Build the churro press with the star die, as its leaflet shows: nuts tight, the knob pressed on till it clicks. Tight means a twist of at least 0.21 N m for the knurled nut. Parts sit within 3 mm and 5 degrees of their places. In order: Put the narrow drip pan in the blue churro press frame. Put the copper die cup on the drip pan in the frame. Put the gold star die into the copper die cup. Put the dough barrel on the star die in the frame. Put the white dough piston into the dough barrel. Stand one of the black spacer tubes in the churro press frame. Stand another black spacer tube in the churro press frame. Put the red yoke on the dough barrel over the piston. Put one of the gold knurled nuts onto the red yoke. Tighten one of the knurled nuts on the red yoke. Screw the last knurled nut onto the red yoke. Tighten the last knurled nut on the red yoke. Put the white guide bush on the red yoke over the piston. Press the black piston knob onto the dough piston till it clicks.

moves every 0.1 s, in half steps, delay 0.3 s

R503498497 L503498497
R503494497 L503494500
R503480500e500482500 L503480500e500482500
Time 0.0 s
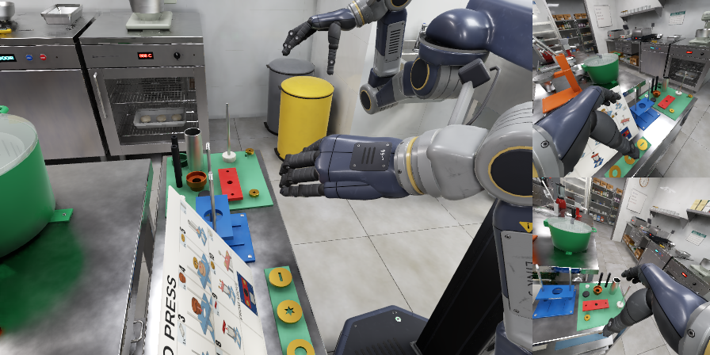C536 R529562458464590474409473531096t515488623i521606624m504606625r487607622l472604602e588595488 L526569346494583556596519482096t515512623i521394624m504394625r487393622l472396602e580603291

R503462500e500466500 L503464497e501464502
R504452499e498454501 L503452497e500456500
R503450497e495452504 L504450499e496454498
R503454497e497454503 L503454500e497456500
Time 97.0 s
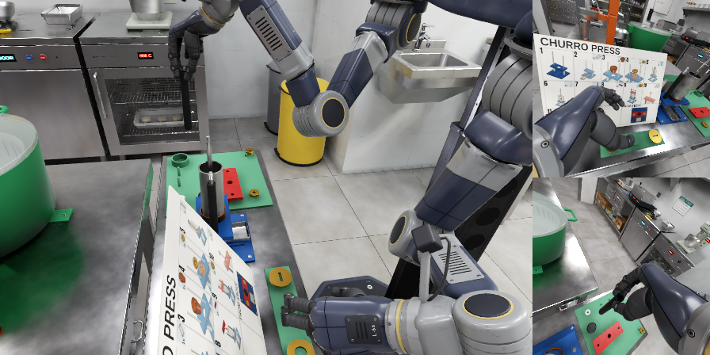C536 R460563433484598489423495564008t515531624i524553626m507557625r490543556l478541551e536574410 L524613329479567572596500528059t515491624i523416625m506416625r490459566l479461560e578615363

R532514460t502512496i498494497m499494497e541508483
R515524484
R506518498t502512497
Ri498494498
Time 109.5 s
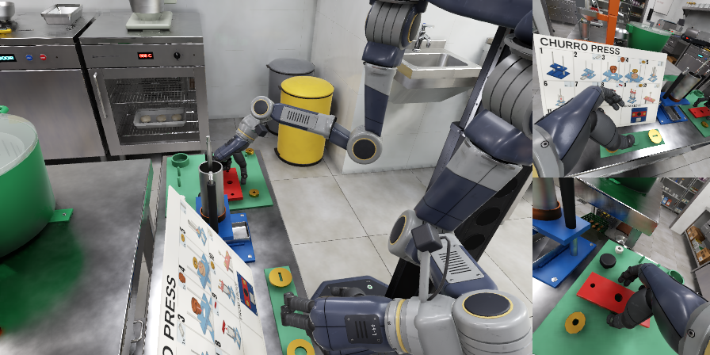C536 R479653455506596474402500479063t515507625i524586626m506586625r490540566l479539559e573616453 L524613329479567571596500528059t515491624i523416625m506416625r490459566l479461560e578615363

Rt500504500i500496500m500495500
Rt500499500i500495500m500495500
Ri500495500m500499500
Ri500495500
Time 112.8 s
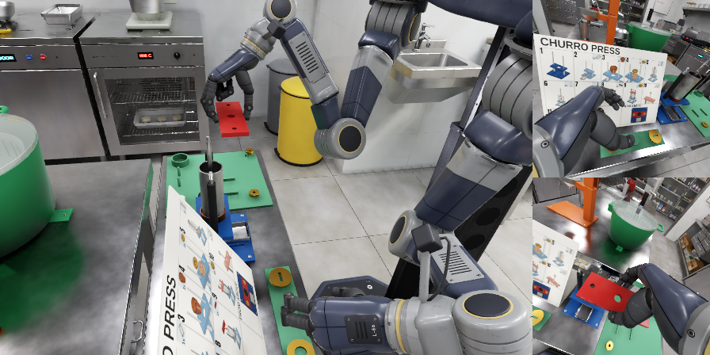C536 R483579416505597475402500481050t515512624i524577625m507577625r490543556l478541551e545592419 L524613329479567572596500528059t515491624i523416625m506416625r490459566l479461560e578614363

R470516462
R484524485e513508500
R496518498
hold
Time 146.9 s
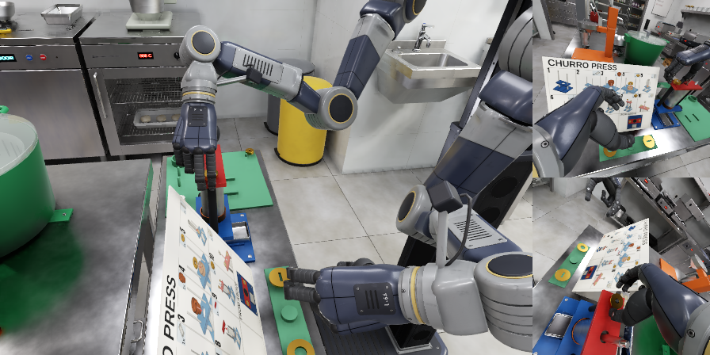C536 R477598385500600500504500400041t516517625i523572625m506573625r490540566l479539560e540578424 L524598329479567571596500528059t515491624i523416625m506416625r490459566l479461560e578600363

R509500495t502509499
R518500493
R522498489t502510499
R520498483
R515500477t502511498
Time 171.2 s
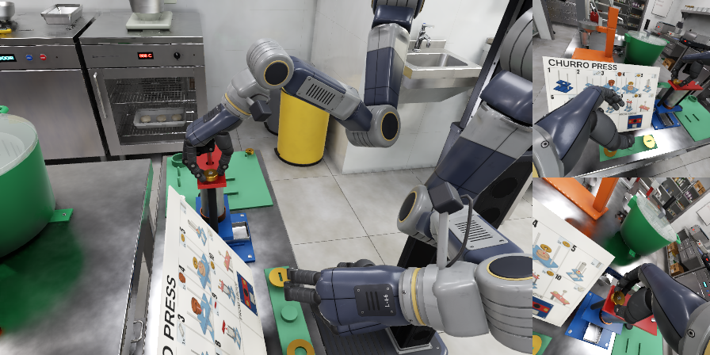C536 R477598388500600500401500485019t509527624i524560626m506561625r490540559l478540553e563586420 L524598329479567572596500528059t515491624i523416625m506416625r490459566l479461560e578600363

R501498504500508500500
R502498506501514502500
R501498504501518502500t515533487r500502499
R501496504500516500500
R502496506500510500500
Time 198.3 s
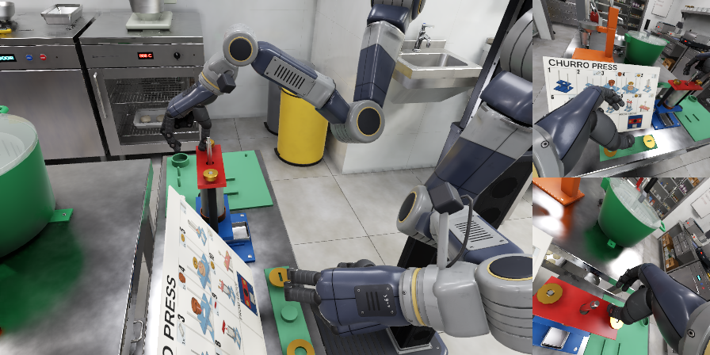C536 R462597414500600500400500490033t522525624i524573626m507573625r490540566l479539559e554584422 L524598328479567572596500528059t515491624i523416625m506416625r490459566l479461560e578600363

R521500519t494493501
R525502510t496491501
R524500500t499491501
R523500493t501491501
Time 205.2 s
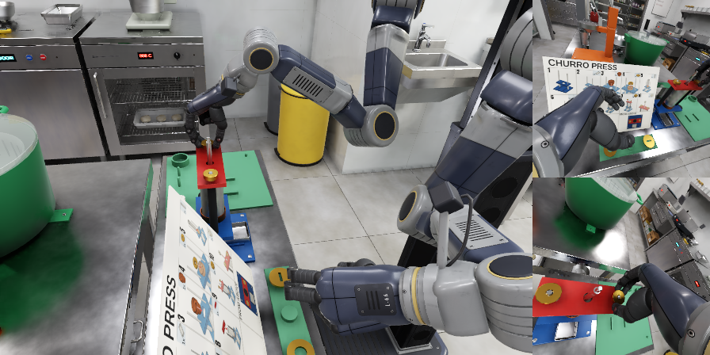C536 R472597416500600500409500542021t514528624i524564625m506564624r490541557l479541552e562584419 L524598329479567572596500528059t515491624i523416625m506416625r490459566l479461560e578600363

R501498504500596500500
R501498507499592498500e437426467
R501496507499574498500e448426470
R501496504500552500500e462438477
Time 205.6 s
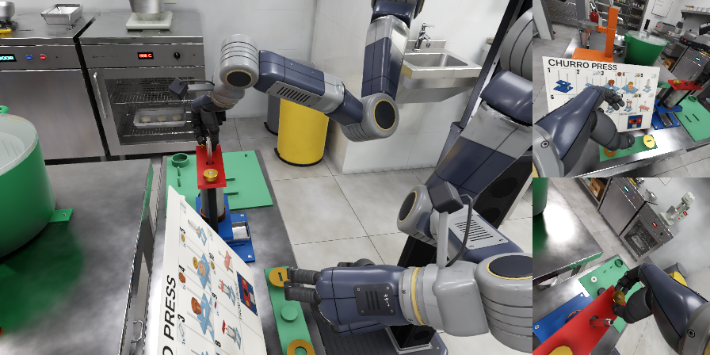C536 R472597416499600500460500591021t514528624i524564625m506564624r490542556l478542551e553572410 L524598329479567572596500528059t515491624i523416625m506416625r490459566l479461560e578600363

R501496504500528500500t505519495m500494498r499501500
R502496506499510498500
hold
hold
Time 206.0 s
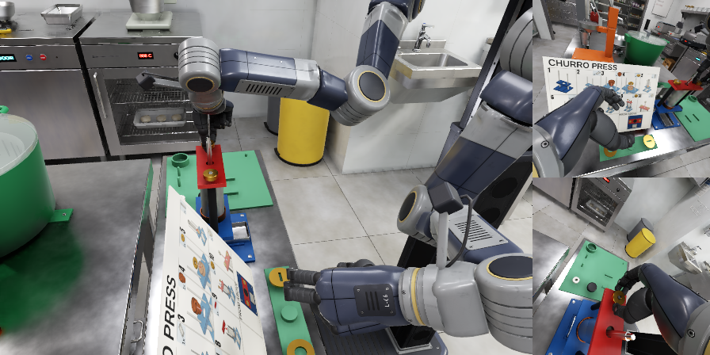C536 R472597416499600500505500600021t513527624i524564625m506564624r490542556l478542551e547561405 L524598328479567572596500528059t515491624i523416625m506416625r490459566l479461560e578600363

R500496506499500498500t503514496i499493498m500495498e496488495
R500496506499496498500t501505499i500498499m500498499e501486492
R500496506499490498500t500499500i500501500m500501500e508494494
R500496506500482500500t500498500i500502500m500502500
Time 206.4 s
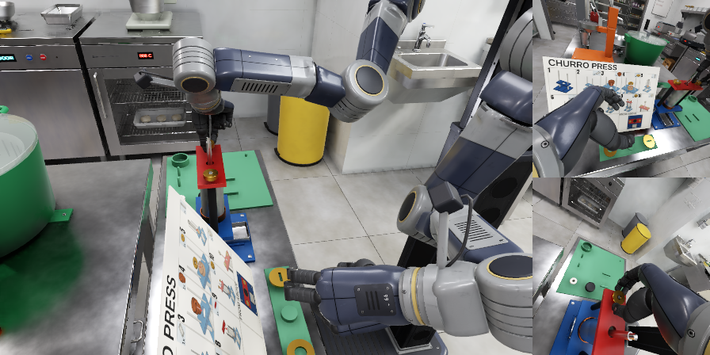C536 R472597416499600500509500600021t514528624i524564625m506564625r490543556l478542551e546560405 L524598329479567572596500528059t515491624i523416625m506416625r490459566l479461560e578600363

R501498504500462500500t500497500i500504500m500503500e530516495
R503500503499442498500t500497500i500505500m500504500
R504500502499424498500t501496500i500506500m500506500r500498503l500498503
R503500503500408500500t501496500i500505500r501497504l500499503
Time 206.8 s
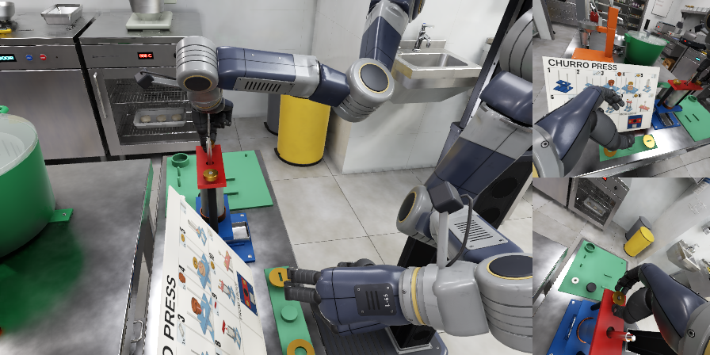C536 R472597417499600500497500600026t514524624i524565625m506566625r490543556l478542551e551561403 L524598329479567572596500528059t515491624i523416625m506416625r490459566l479461560e578600363

R503500503500402500500t501498500r500498506l501498506
R501500502500402500500l501499503
R501500502500402500500t500501500m500501500r500500503
R501500502500400500500r500500502l500500502
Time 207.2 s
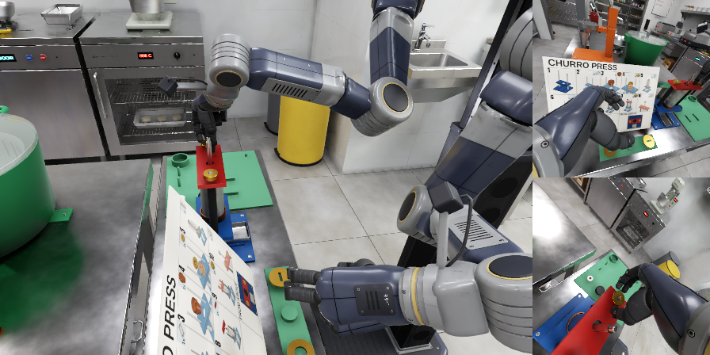C536 R472597417500600499440500580036t515520624i524572625m506572625r490540559l478541553e564572406 L524598329479567572596500528059t515491624i523416625m506416625r490459566l479461560e578600363

R503500500500400500500r500500502
R503500503500402500500r500500502
R503500503500402500500r500500502l500500502
R501500502500400500500
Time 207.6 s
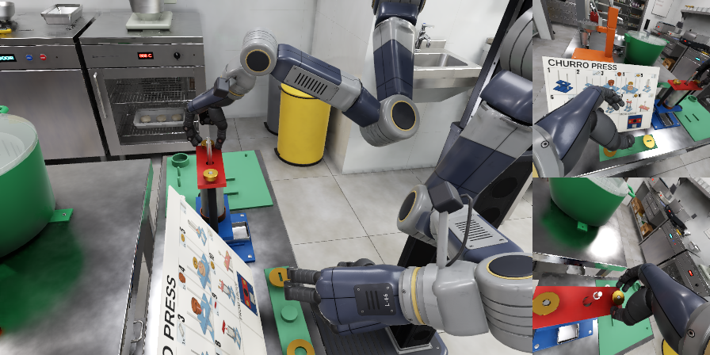C536 R472597416500600500401500517037t515521624i524573625m506573625r490540563l478540557e567580413 L524598329479567572596500528059t515491624i523416625m506416625r490459566l479461560e578600363

R503502500499400498500
R504502502499400498500l501499501e421482518
R503500503499400498500
R503498503500404497500
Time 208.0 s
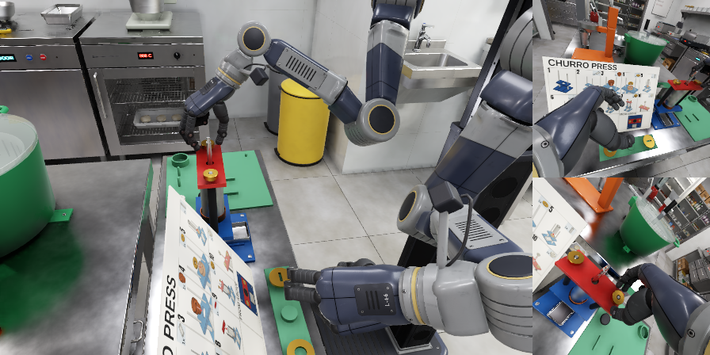C536 R472597416499600501417500445037t515521624i524573625m506573625r490540566l478540559e555582419 L524598329479567572596500528059t515491624i523416625m506416625r490459566l479461560e578600363

R503500503500424497500
R503500503499446498500
R504498502499472498500
hold
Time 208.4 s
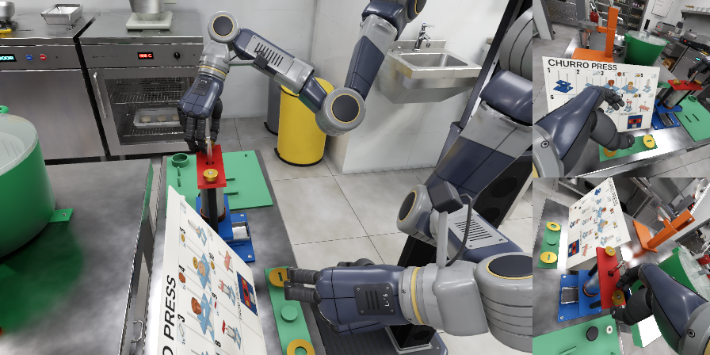C536 R472597416499600501474500403037t515521624i524573625m506573625r490540566l479539560e539577424 L524598329479567572596500528059t515491624i523416625m506416625r490459566l479461560e578600363

R504498502
hold
Rt500504500i500497500m500497500
Rt500505500i500496500m500496500
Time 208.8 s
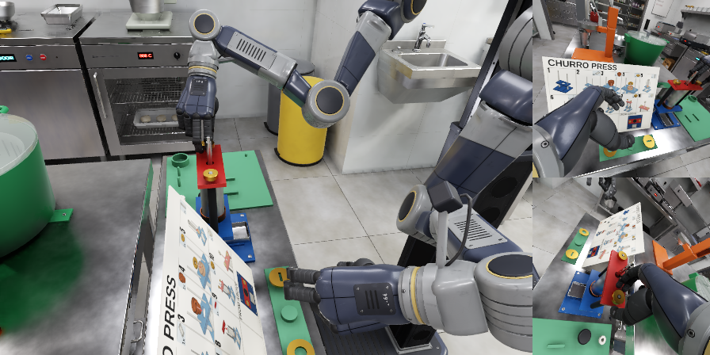C536 R472597416500600500492500400037t515521624i524573625m506573625r490540566l479539560e537576425 L524598329479567572596500528059t515491624i523416625m506416625r490459566l479461560e578600363

Rm500496500
Rt500504500i500496500m500496500
R501500502500502500500t500504500i500496500m500496500
Ri500496500m500496500
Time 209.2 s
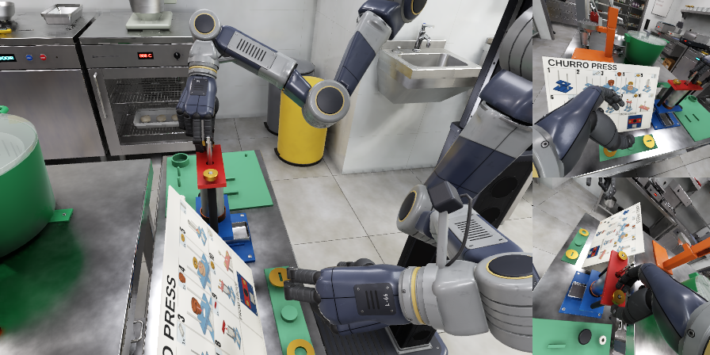C536 R472597416500600500492500400029t515525624i524569625m506569625r490540566l479539560e536576425 L524598329479567572596500528059t515491624i523416625m506416625r490459566l479461560e578600363

R501498502500504500500t500499500i500501500m500496500e502496493
R501498502500508500500t500504499i499499500m500499500
R503500503500514500500t501512497i499495499m500496498r500501498l500500498
R503500503498530501500t501515496i499493498m500495497r500500497
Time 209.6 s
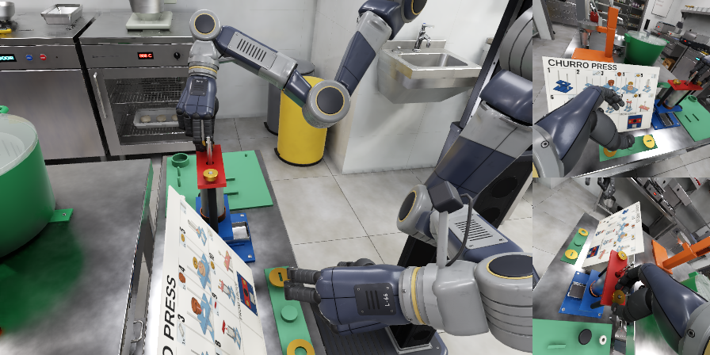C536 R472597416500600500490500400025t515527625i524567625m506566625r490540566l479539560e537576425 L524598329479567572596500528059t515491624i523416625m506416625r490459566l479461560e578600363

R501498502498550501500t501511497i499495498m500496498l501500497
R503498500500572500500t502512497i499494499m500495499r500500497l501501497e556518476
R502498499500592500500t503512497i499494499m500496499r500500497
R500498500500600500500t503513496i499493498m500495498l500500498e579518475
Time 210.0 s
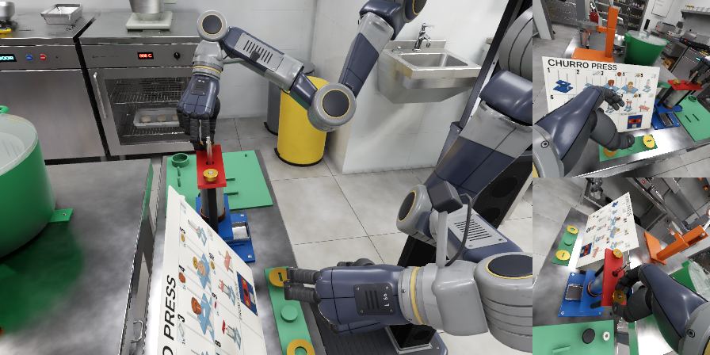C536 R472597416500600500467500406022t514529624i524566625m506565624r490540563l479539558e542578423 L524598329479567572596500528059t515491624i523416625m506416625r490459566l479461560e578600363

R501498502501600502500t504516496i499492498m500494498r500500497l500500498
R501498502501600502500t504518495m500493498l500500498
R498498501501602502500t504519494i498491497m500493497r500501497l500501498e556490473
R498498501500602500500l500501498
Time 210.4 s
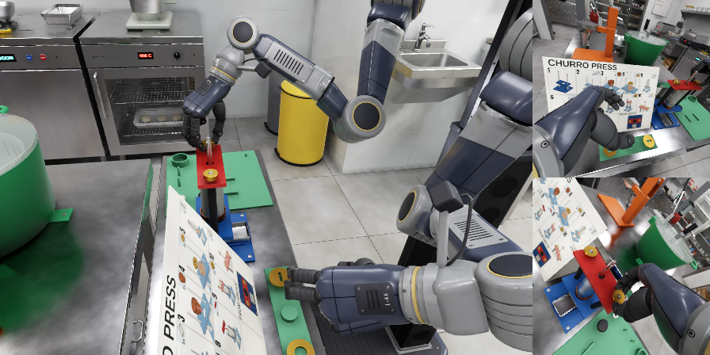C536 R472597417500600500413500451021t514529624i524566625m506565624r490540560l479539555e558582417 L524598329479567572596500528059t515491624i523416625m506416625r490459566l479461560e578600363

R500498503500602500500r500501498l500501498
R500498503501602502500
R500498503503600500500
R498498504503600500500m499494498r499501499l500501499
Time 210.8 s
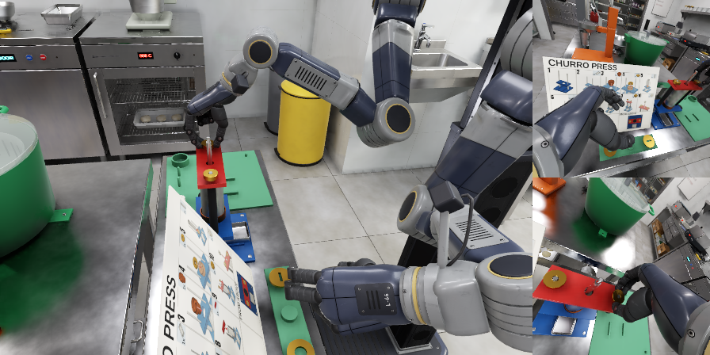C536 R472597417501600499404501526021t515529624i523565625m507564624r490541557l479541552e568579411 L524598329479567572596500528059t515491624i523416625m506416625r490459566l479461560e578600363

R498496504501602502500
R500496506500604500500e431436475
R499496508500598500500
R499496508502578499500
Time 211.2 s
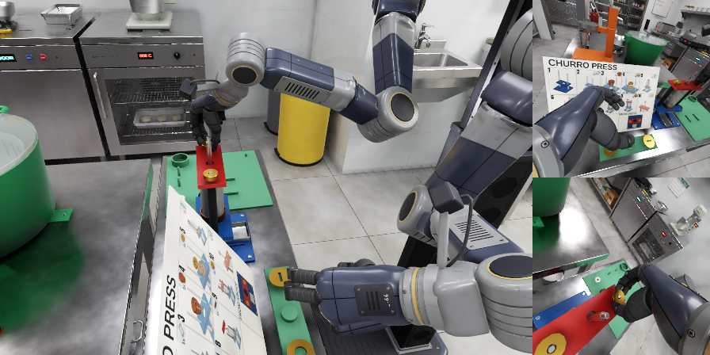C536 R472598416500600499440501580021t514529624i523565625m506564624r490542556l478541551e564572407 L524598329479567572596500528059t515491624i523416625m506416625r490459566l479461560e578600363

R499496508502556499500
R501496507500530500500
hold
Rt506519494i499492498r500501499
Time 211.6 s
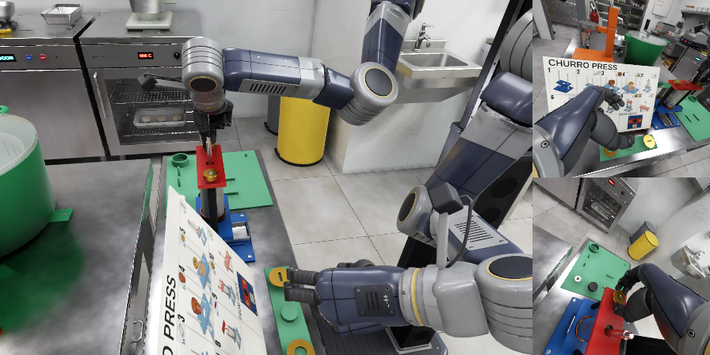C536 R472598416500600500505500600021t513529624i523565625m506564624r490542556l478542551e548559403 L524598328479567572596500528059t515491624i523416625m506416625r490459566l479461560e578600363

hold
Rt504515496i499494499m500496499r500501500
R499496508502498499500t501505499i500498500m500499500r500500501
R499496508502496499500t499499500i500501500m500501500
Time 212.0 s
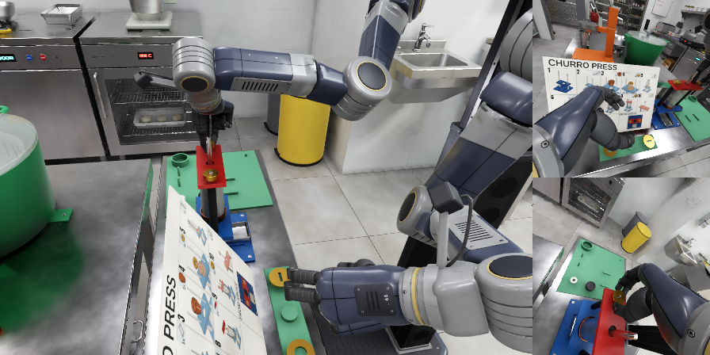C536 R472598416500600499509501600021t514529624i523565625m506564624r490543556l478542551e547558403 L524598328479567572596500528059t515491624i523416625m506416625r490459566l479461560e578600363

R499496508500490500500t499498500i500502500m500502500r500499500
R501498507500480500500t500498500i500504500m500504500
R501498504500462500500t500498500i500505500m500505500e531518497
R501498502500444500500t501496499m500506500r500498503l500498504
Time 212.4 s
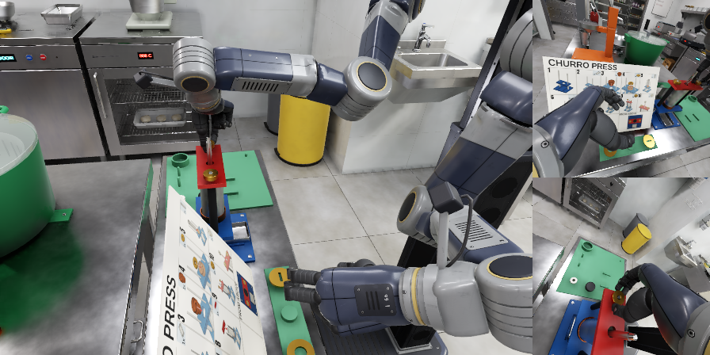C536 R472597417500600500505500600025t513525624i523566625m506565625r490542556l478542551e547559403 L524598329479567572596500528059t515491624i523416625m506416625r490459566l479461560e578600363

R504500502502424499500i500503500r500499506l500499503
R504500502500408500500m501503500r500499505l501498506
R501498502500402500500t501499500l501499504e558550519
R501498502500400500500t501500501m501501501r500500502l500500503
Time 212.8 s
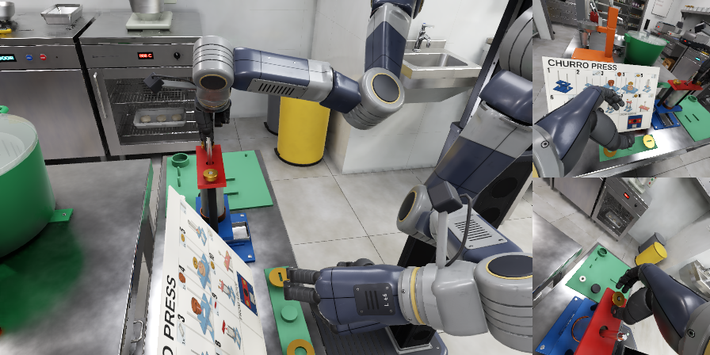C536 R472597417500600500473500596034t514522624i523571625m506570625r490541558l478541553e554563403 L524598329479567572596500528059t515491624i523416625m506416625r490459566l479461560e578599363

R501500502500402500500r500500502l500500502
R501500502500402500500i500501500r500500502
R501500502500400500500t500501500r500500502
R501500502500400500500r500500502l501500501
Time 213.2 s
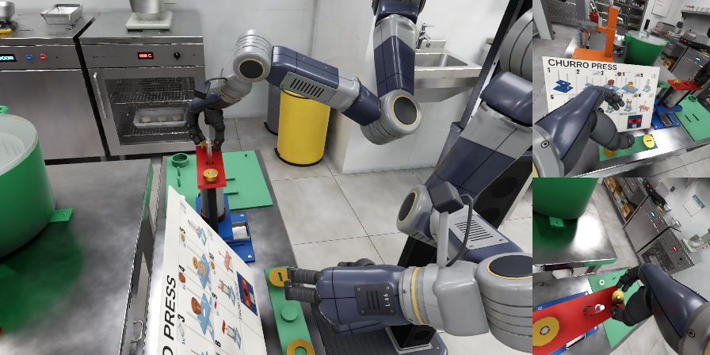C536 R472597417500600499410500544037t515520624i523572625m507573625r490540563l478540557e568577409 L524598329479567572596500528059t515491624i523416625m506416625r490459566l479461560e578600363

R503502503500402500500r500500502e457510521
R503502503500402500500
R503500503499400498500l500500501
R504500502499400498500e418484521
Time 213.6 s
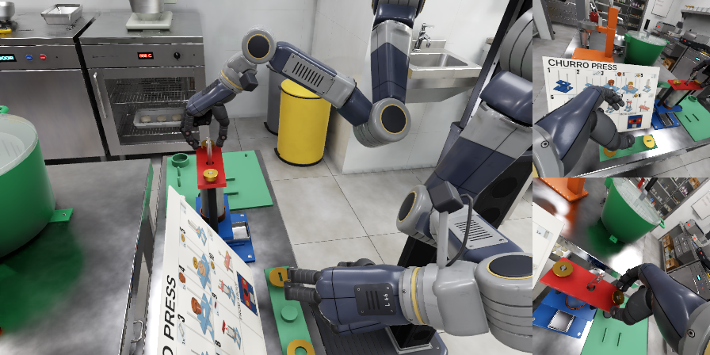C536 R472597416500600500404500470037t515521624i523573625m507573626r490540565l479539559e563581415 L524598329479567572596500528059t515491624i523416625m506416625r490459566l479461560e578600363

R503500500499400498500
R503500500500404497500
R504500505500422497500
R504500505499446498500e456480516
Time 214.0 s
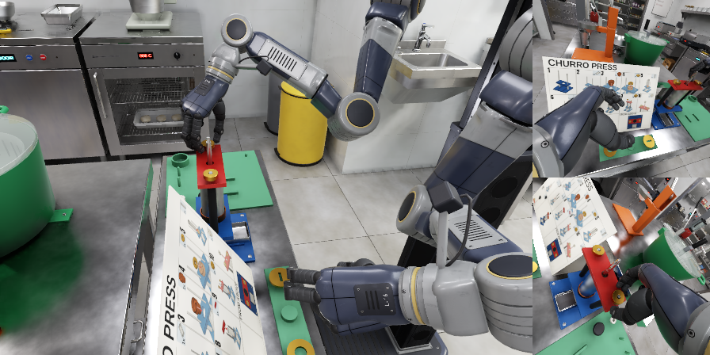C536 R472597416499600500451500413037t515521624i523573625m507573626r490540566l479539560e547579420 L524598329479567572596500528059t515491624i523416625m506416625r490459566l479461560e578600363

R503498503499472498500
hold
hold
R503500503
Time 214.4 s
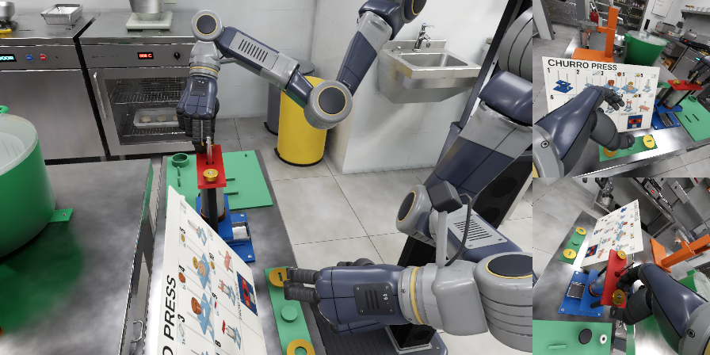C536 R472597416499600500492500400037t515521624i523573625m507573626r490540566l479539560e537575424 L524598329479567571596500528059t515491624i523416625m506416625r490459566l479461560e578600363

R503500503t500504500i500497500m500495500
Rt500505500i500496500m500494500
Rt500505500i500496500m500494500
R503500500500502500500t500504500i500496500m500494500
Rt500504500i500496500m500499499
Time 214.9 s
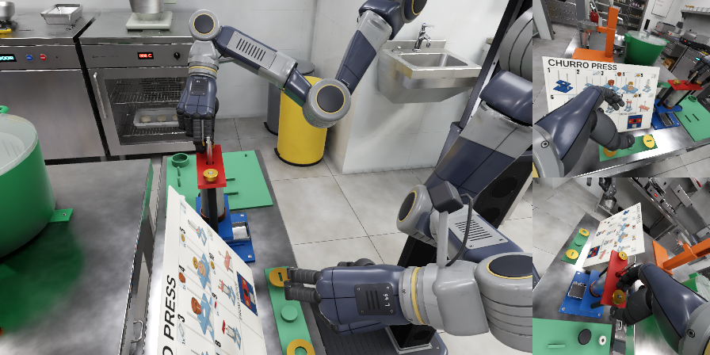C536 R472597416500600500492500400033t515522624i523572625m507570626r490540566l479539560e537575424 L524598329479567572596500528059t515491624i523416625m506416625r490459566l479461560e578600363

R503498503500502500500t500504500i500496500
R503498503500502500500t500499500i500496500
R503500503500506500500t500506499i500498500m499495499
R501500502500510500500t502519494i499492497m499489496r500500498l500500498
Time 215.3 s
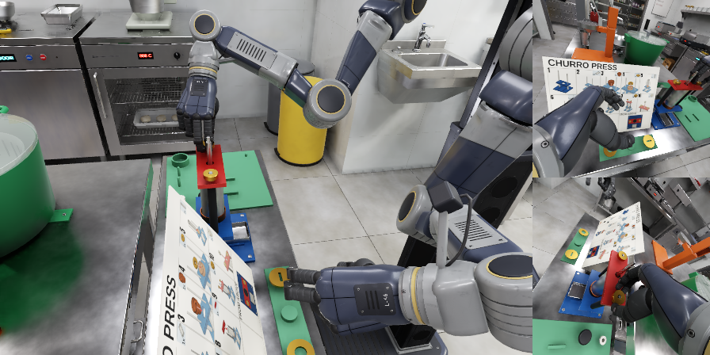C536 R472597416500600500491500400025t515527625i523567625m507567626r490540566l479539560e537575424 L524598329479567572596500528059t515491624i523416625m506416625r490459566l479461560e578600363

R501498502500520500500t502525491i499489496m499487495r500500497l501500497
R501498502498534501500m500489496
R501498502498554501500t503524492i498488497m500488496r500500497l501501497
R501498502500572500500r500500497e557514475
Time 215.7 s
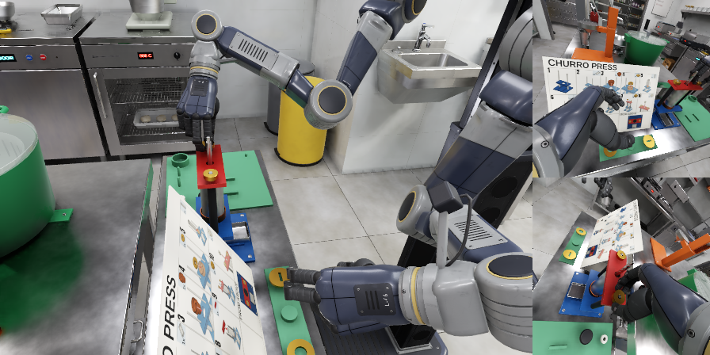C536 R472597416500600500485500401021t515529624i524566625m506565625r490540565l478539559e539576423 L524598329479567572596500528059t515491624i523416625m506416625r490459566l479461560e578600363

R501498502500580500500t504525491i498487496l500500498
R501498502501580502500i498487496m499487495r500500497l500500498
R501498502501580502500t504529489i498485495m499486494l500500498e562510481
R500498503500578500500t505531488m499485494r500501497l500501498
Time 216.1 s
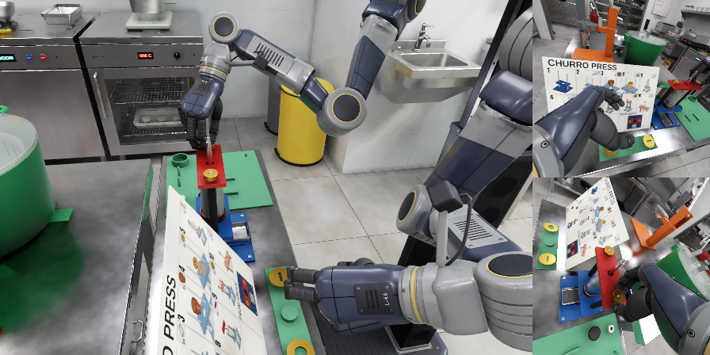C536 R472597417500600499443500418020t514529624i524565625m507564625r490540561l479540555e550580419 L524598329479567571596500528059t515491624i523416625m506416625r490459566l479461560e578600363

R500498503500566500500t505532486i497484494l500501498
R500498503500550500500r500501498l500501498
R500498503500528500500r500501498
Rl500501499
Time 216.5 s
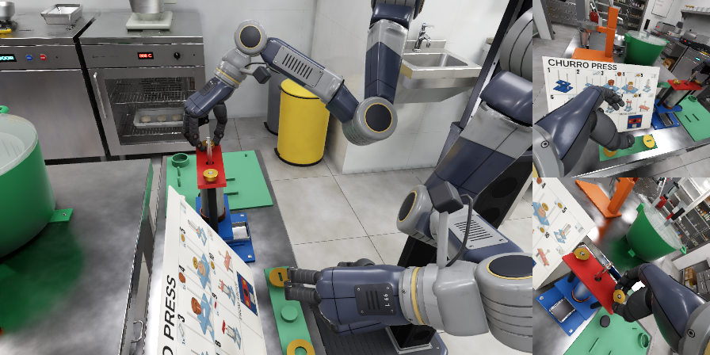C536 R472597417500600500409500458020t515529624i524565625m506563625r490540559l479540553e560581416 L524598329479567572596500528059t515491624i523416625m506416625r490459566l479461560e578600363

hold
Rr499502499
R500498503500502500500
R500498503500516500500
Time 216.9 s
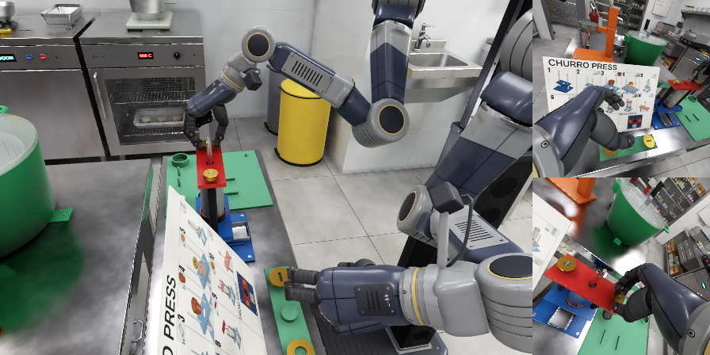C536 R472597417500600500402500481020t516529624i523565625m506563625r490542556l478542551e565581415 L524598329479567572596500528059t515491624i523416625m506416625r490459566l479461560e578600363

R500498503500532500500e512490487
R500498503500540500500
R500496503500538500500
R500496503498524501500
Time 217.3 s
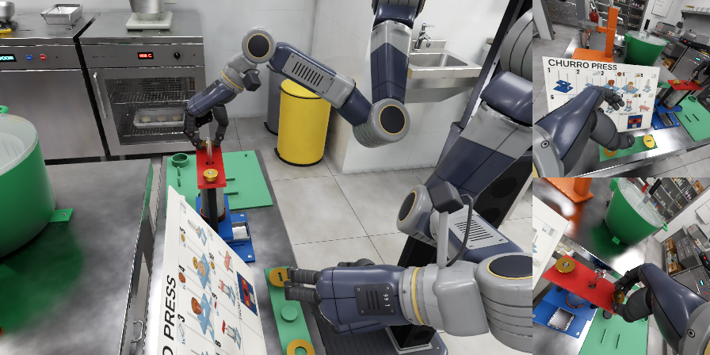C536 R472597417500600500401500490020t516529624i523565625m506563625r490543556l478542551e566581413 L524598329479567572596500528059t515491624i523416625m506416625r490459566l479461560e578600363

Rt503533486m500487494
hold
hold
R500498503500516500500
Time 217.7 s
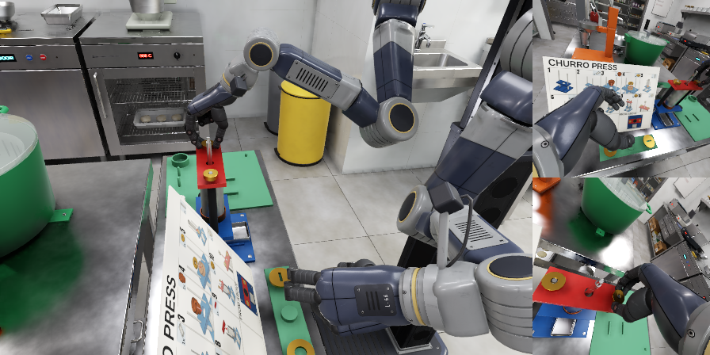C536 R472597417500600500401500512020t516529624i523565625m506563625r490543556l478542551e568580412 L524598329479567572596500528059t515491624i523416625m506416625r490459566l479461560e578600363

R500496503500534500500
R498496504500540500500
R498496504500538500500
R498496504500524500500
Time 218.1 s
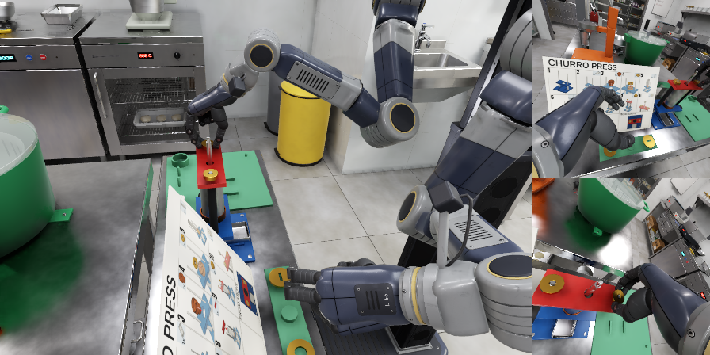C536 R472597417499600500402499521020t515529624i523565625m506563625r490543556l478542551e569579411 L524598329479567572596500528059t515491624i523416625m506416625r490459566l479461560e578600363

hold
hold
R500496506500518500500
R500496506500536500500e490478482
